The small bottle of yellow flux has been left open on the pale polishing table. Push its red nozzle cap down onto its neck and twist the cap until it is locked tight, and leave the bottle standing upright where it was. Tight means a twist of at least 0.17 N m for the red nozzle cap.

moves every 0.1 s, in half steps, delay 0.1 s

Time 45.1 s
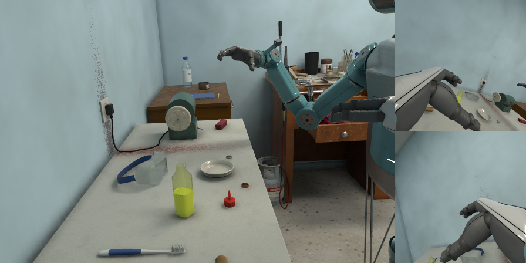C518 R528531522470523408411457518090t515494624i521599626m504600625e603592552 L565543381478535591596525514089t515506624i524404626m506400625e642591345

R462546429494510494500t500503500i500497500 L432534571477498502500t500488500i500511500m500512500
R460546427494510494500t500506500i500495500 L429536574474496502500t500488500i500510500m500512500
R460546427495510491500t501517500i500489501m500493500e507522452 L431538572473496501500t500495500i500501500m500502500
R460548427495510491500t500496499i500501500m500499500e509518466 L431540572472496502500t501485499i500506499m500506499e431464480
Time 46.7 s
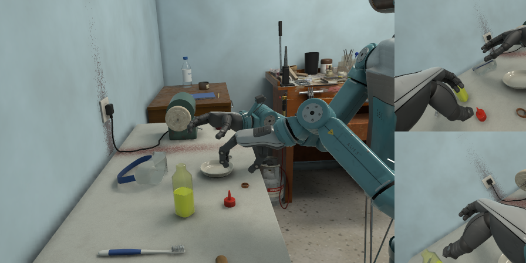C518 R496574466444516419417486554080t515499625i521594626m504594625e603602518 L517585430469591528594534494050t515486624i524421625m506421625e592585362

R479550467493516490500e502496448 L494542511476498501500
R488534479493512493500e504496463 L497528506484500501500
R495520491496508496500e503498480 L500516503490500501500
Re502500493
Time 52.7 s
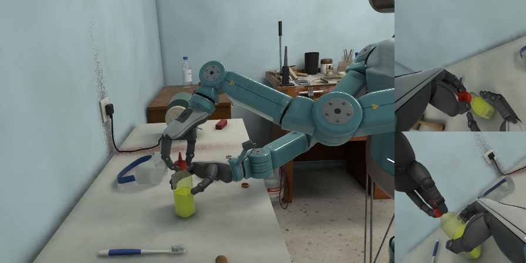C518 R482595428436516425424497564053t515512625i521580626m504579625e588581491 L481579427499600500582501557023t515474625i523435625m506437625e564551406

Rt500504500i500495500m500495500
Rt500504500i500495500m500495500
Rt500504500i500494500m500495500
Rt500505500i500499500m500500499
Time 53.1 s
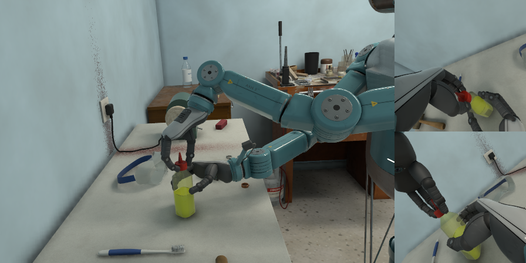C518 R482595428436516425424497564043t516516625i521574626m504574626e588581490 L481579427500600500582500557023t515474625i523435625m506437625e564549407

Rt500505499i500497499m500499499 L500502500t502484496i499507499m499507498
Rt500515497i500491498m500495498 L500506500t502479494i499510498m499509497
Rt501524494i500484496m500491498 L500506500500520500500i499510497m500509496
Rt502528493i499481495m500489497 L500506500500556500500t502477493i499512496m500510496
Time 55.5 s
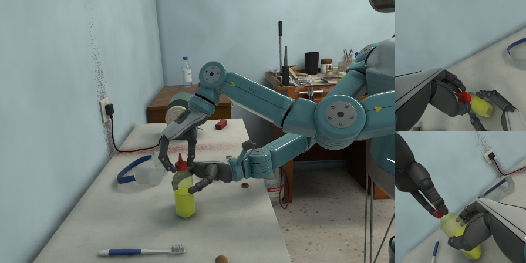C518 R482595428436516425424496564038t515519624i521572625m504572625e588580490 L481579427501600500587499550028t515475625i524432626m507432625e564552403

L500500500500472500500t500501500i500506500m500505500
Li500501500m500506500
L499500501500518500500t501492499i499502499m500502499
Rt504529492 L500504500500556500500t502480495i499507498m499505497
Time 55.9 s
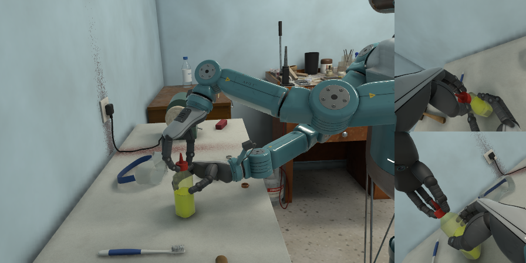C518 R482595428436516425423497564038t515519624i521572625m504572625e588581491 L481578427500600500577500564025t514477625i524436626m507437626e564545410

L500506497501586499500t503476493i498510497m499507496
L500506497501598499500t502476492i498511496m500509495e507538415
L500506500500602500500t502475491i498513495m500511495
L500506500500604500500t502473490i498515495m500512495
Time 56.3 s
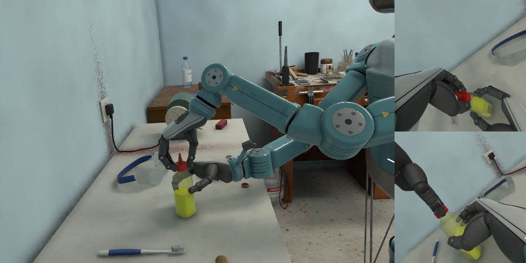C518 R482595428436516425424496564038t516519624i521572625m504572625e588581491 L481579427500600499600500510021t516472624i524436625m506436625e564554396

L499504499501604499500
L499504499501602499500t501473490
L499504499501590499500t501482495i498509497m500508497
L500500500503554500500t500496499i499502499m500502499
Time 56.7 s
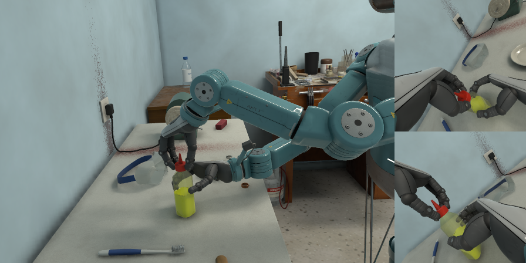C518 R482595428436516425424496564038t516519624i521572625m504572625e588580490 L481579427500600499581499442021t516472624i524437625m506436625e564552390

L500498500500516500500t500501500i500499500m500499500
L500498500500492500500t500501500i500499500m500499500
L500498500500472500500t500501500i500498500m500498500
L500500500500444500500t500502500i500498500m500498500
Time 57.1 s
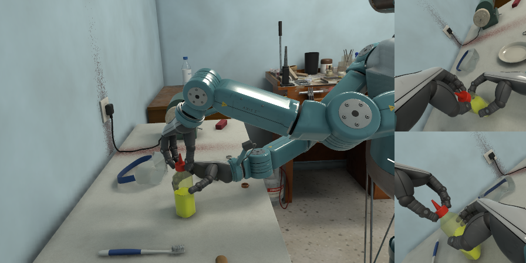C518 R482595428436516425424496564038t516519624i521572625m504572625e588581490 L481579427500600500575500434025t516475624i524434625m507435625e564548392

L500500500500422500500t500506500i500493500m500493500
L500500500500410500500t499506500i500493500
L500500500500408500500t499503500i500495500
L500500503499408501500i500499500
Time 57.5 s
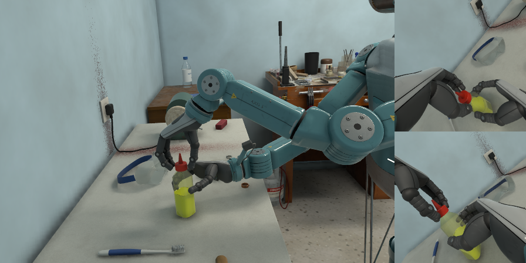C518 R482595428436516425423497564038t516519624i521572625m504571625e588581490 L481579427501600500599499483037t516480624i524427625m507428625e565554390

L499500501500408503500t500494500i500505500m500504500
L500500500501408501500
L500500500500416500500t500495500i500506500m500505500
L501498501499442501500t499500500i499506500m500505500
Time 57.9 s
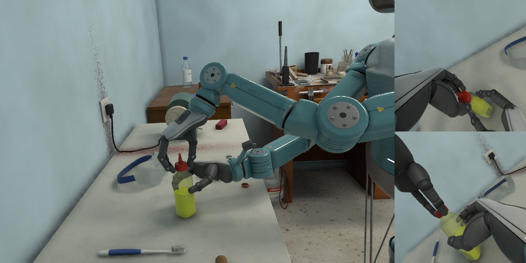C518 R482595428436516425424497564038t516519624i521572625m504571625e588581490 L481579427500600501589500546030t515476624i524431625m507431625e564552400

L501498501499466501500t500501500i499506500m500505500e499466534
Li500506500m500505500
L499500499500508500500i500500499m500505500
L499502501500544500500m500505500
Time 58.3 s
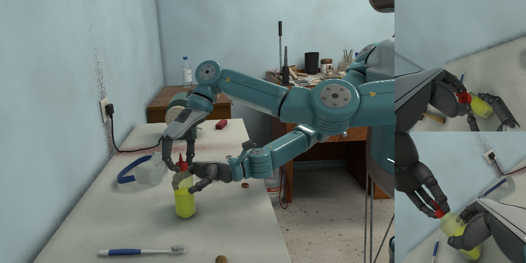C518 R482595428436516425423496564038t516519624i521572625m504571625e588580490 L481579427500600500577500564025t515477625i524437626m507437625e564545409

L500504500501576499500t501491498i499505499m500502499e500542417
L501506499501596499500t501481495i499511498m499505497
L501506501500602497500t501472491i498515496m499510495
L501506501500604500500t502471490i497516494m499512494
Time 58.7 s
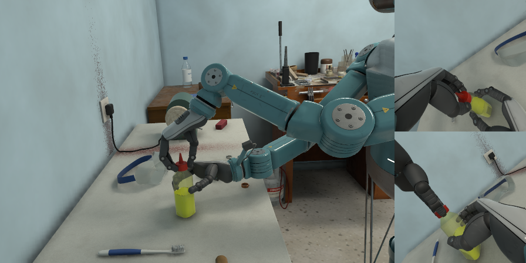C518 R482595428436516425423496564038t516519624i521572625m504571625e588581490 L481579427500600500599500515022t516475624i524437626m506439625e564552395

Rt501529492 L500504500501604499500
L500504497501604499500
L499504499501598499500t501479494i498512496m500509496
L500500500500562500500t500493498i500504499m500503499
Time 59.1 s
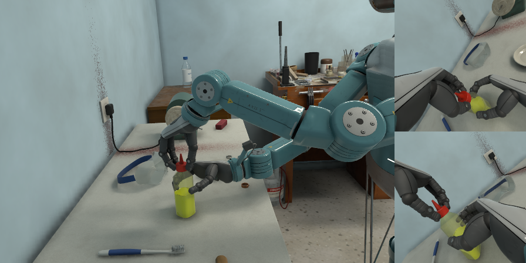C518 R482595428436516425423496564038t515518624i521572625m504571625e588580490 L481579427500600500583500445021t515474624i524438625m505439624e565552388

L500498500500524500500t500501500i500499500m500499500
L500498500500496500500t500501500i500499500m500499500e500498492
L500498500500476500500t500501500i500499500m500498500
L500500500500446500500t500502500i500498500m500498500
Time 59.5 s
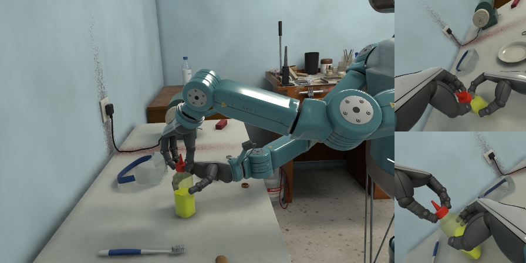C518 R482595428436516425424496564038t515519624i521572625m504571625e588581490 L481579427500600500574500433025t515476624i524435626m505437625e564547391

L500500500500420500500t500505500i500493500m500493500
L500500500500406500500t500505500i500491499m501491500
L499498501500402500500t500503500i500494499m501493500
L500500503499402501500t500499500i500498500
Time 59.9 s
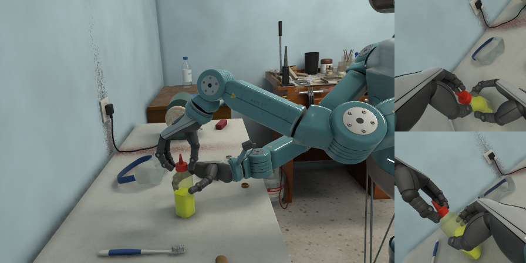C518 R482595428436516425424496564038t515519624i521572625m504571625e588581491 L481579427501600500599499483037t515480624i524428625m506429625e565552387

L500498500500402503500t500496500i500503500m500503500
L500498500500404503500t500494500i500504500m500504500
L499498501500408500500i500505500m500505500
L501500501500430500500t500501500i500504500m500505500
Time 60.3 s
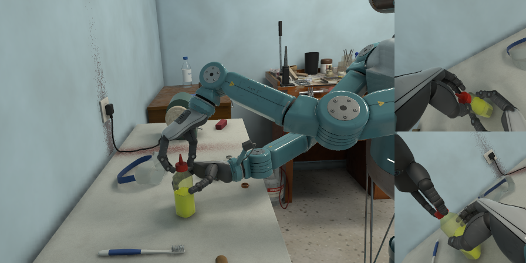C518 R482595428436516425424496564038t515519624i521572625m504571625e588581490 L481579427500600500587500550031t515477624i524430625m506430625e564549399

Rt503529491i498481494m501490497 L503500500500458500500i500504500m500504500e503456555
L501500499500480500500i500505500m500505500
Lm500505500
Li500505500m500505500
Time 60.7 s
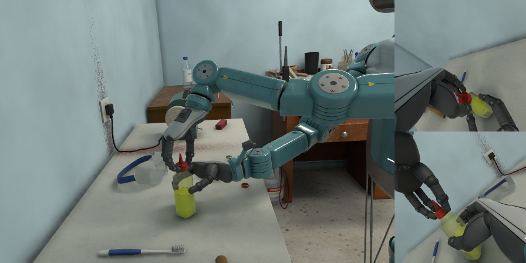C518 R482595428436516425423496564038t515518624i520572625m504571625e588580490 L481579427500600500570500572027t515478624i524436625m506436625e564541412

Li500505500m500499500
Lt500499500i499500500m500501500
L499502501500514500500t501487498i499504498m500506498
L499504501500542500500t502478495i498509497m500510496
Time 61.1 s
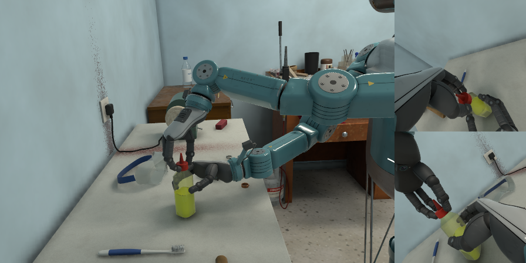C518 R482595428436516425424496564038t515519624i520572625m505571625e588580490 L481579427500600500570500571026t515478624i524438626m506438625e564540413

L500506497500566500500t501480495
L500506497500580500500t501479494i498510497m499510496e500540405
L500506500499586499500t501476493i498512496m499511495
L500506500500588497500t501473491i498514495m499513494
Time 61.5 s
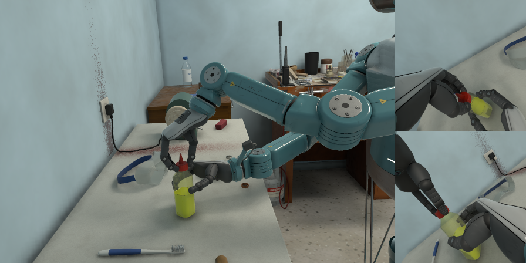C518 R482595428436516425423496564038t516519624i520572625m505571625e588580490 L481579427499600499595501531021t516475624i523438625m506439625e563548397

L501506499501588499500t501471489i498515494m499514493
L500506500501584499500
L500506500501580499500t498472490i497516494m500513494
L500504500501576499500t495472490m501512494
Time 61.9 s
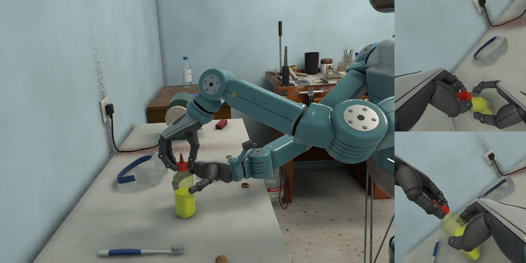C518 R482595428436516425424496565038t516518624i520571625m505571625e588580490 L481579427500600500596500472019t521473624i524437625m505441624e565551387

L500504500500570500500
L501504501500546500500t491472490
Rt502530492i500483496m500491498 L503504503500520500500t489472490i499518493
hold
